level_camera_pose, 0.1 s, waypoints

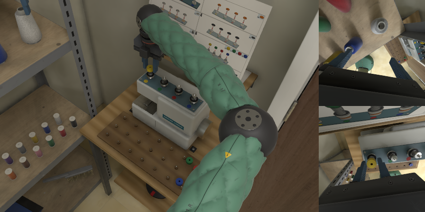R -18 742 784, 0 100 0, 84 0 -54, 33. L -413 454 696, 0 100 0, 100 0 7, 110. Camera 1715, 2 78 63, 100 -2 0
R495685446500600500584500446033 L397614424500600500600500507110

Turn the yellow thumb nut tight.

R495685446500600500600500490033
